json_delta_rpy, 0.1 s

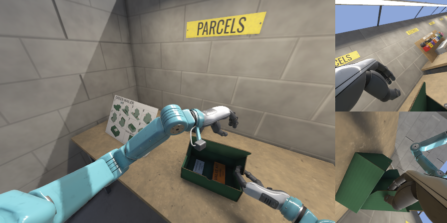R 558 -118 129, 93 33 -17, -32 94 6, 0, tips 18 40 122, 23 52 124, 5 53 124. L 556 -26 314, 42 -53 -74, -58 47 -67, 26, tips 15 -26 125, 21 -67 126, 4 -67 125. Base. Head 25 28. Camera 170 38 560, 80 37 -48, 42 -91 0

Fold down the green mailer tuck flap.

{"left": {"position": {"x": -1.2, "y": -14.7, "z": -10.3}, "rotation": {"roll": -0.4, "pitch": 0.0, "yaw": 0.3}}}
